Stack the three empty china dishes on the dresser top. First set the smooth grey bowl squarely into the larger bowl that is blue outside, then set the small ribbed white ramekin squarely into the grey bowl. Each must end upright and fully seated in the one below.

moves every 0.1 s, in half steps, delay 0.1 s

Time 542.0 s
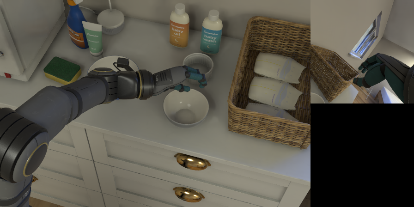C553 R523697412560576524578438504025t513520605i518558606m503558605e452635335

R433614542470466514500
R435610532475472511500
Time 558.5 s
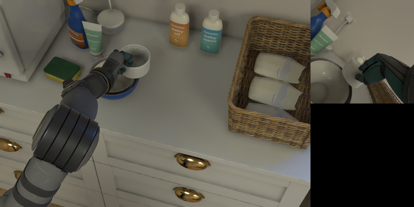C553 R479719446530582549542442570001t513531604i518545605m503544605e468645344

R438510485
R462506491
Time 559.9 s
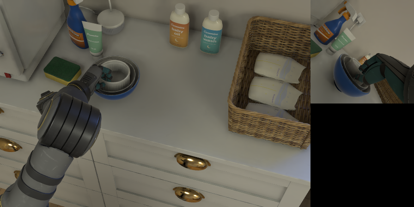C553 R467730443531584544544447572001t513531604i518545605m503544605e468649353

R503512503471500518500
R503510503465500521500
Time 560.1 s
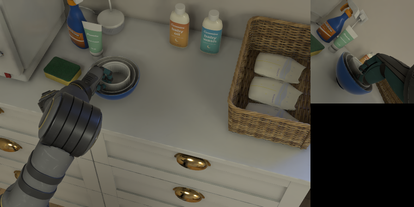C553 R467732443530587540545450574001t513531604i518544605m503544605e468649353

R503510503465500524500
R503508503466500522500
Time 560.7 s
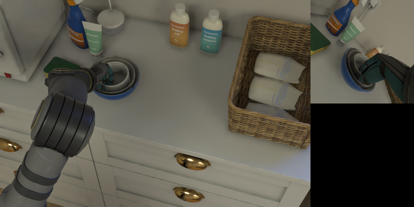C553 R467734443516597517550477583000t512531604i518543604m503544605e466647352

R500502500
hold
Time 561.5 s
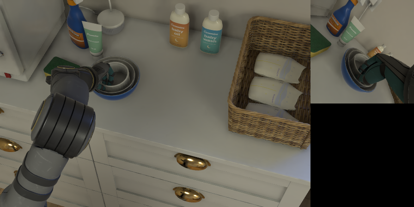C553 R467734443511598515551481584000t513531604i518543604m503543605e466647351

hold
R500496500501500513500
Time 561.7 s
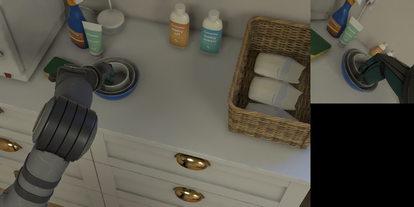C553 R467734443501599515553486584000t512531604i518543604m503543605e467647349

hold
hold
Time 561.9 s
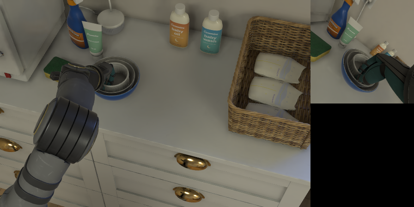C553 R467734443498599516553488584000t513531604i518543604m503543605e468647349

hold
hold
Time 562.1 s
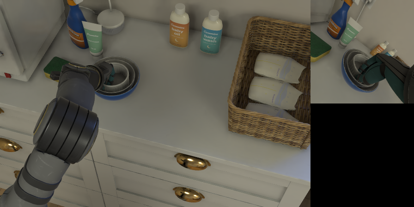C553 R467733443497599516553488584000t513531604i518543604m503543605e468646349

R501500501t501507498i499496499m501498499
R503500503t499500500i500499500m500499500
R503498503t500499500i500501500m500501500
R504496504t500499500i500502500m499502500
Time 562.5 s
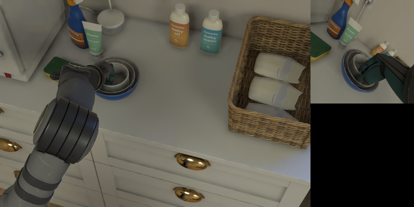C553 R467733443498599516553488584001t512530604i518543605m503543605e468646349

R503494503t500499500i500503500m500503500
R501488501t500498500i500503500m500504500
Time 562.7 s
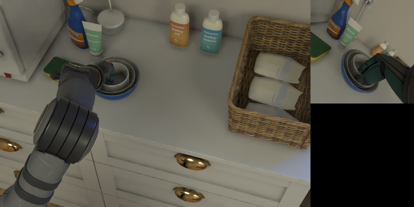C553 R467733444498599516553488584003t512528604i518544605m503544605e468647349

R500472500t500492499i500510500m500511500e495492486
R500452497501500499500t501485499i500516500m500514500
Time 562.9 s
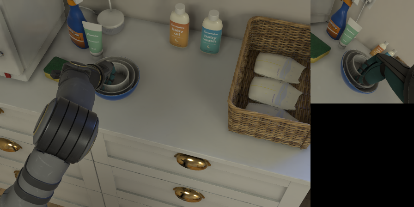C553 R467733444497599516553488584006t512527605i518546605m503546605e468646349

R495430488509500495500t501481500i500520501m500517501
R487414479518500490500i500517501m500516501
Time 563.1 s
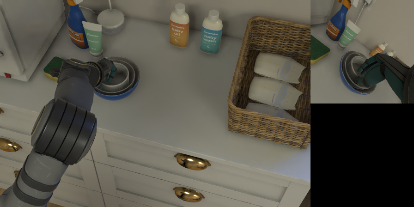C553 R467730444498599516553488584019t512522604i518553605m503553605e467645347

R478408466528500483500t500492500i500511500m500512500
R471410456532500479500
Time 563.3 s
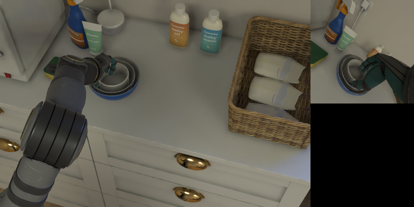C553 R467725443499598518553485583037t513513604i518563605m503561605e463642343

R468428453529500479500i500502500
R470448452522500483500
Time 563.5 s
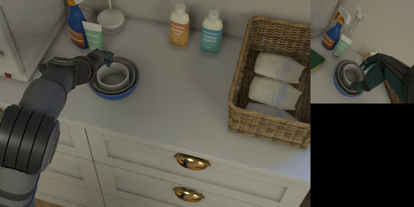C553 R465715440505595529552473581049t513508604i518570605m503569605e452636337

R473462455516500485500
R478462461513500491500
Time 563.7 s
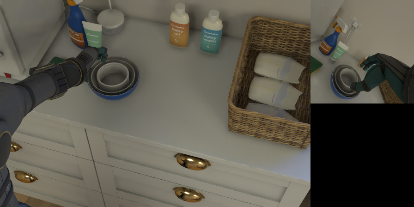C553 R462709437510592537550463578050t513508604i518570605m503570605e435633334

R483460469513502494500
R491470481
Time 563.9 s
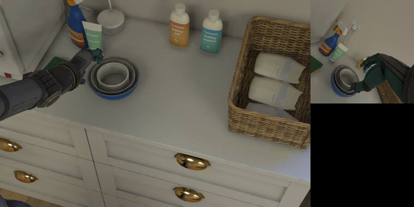C553 R460707433513591540548459577050t513508604i518570605m503570605e424633330

R496484490
hold
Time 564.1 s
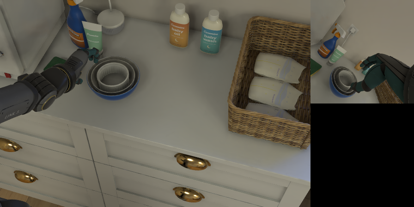C553 R459704431515589543548456576050t513508604i518570606m503570605e420634327

hold
hold
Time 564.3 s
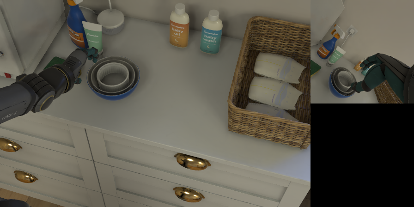C553 R459703431515589543548455575050t513508604i518570606m503570605e419634326

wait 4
R503500503
hold
hold
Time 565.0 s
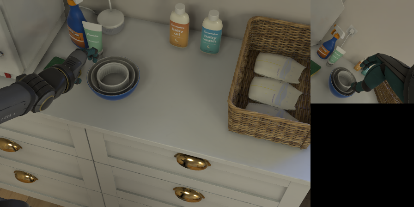C553 R459703431515589543548455575050t513508604i518570606m503570605e419634326

R503500500
hold
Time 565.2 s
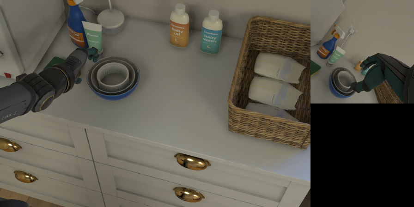C553 R459703431515589543548455575050t513508604i518570606m503570605e419634326

hold
hold
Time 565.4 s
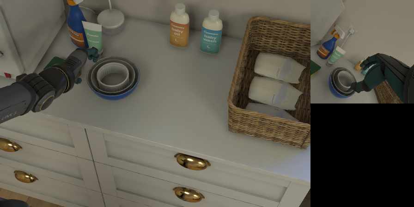C553 R459703431515589543548455575050t513508604i518570606m503570605e419634326

hold
hold
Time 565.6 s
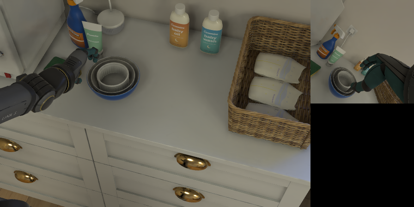C553 R459703431515589543548455575050t513508604i518570606m503570605e419634326

hold
hold
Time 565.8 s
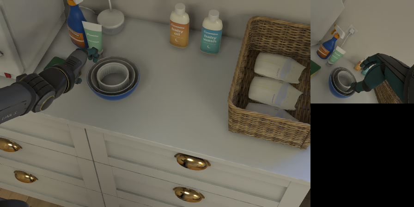C553 R459703431515589543548455575050t513508604i518570606m503570605e419634326

done
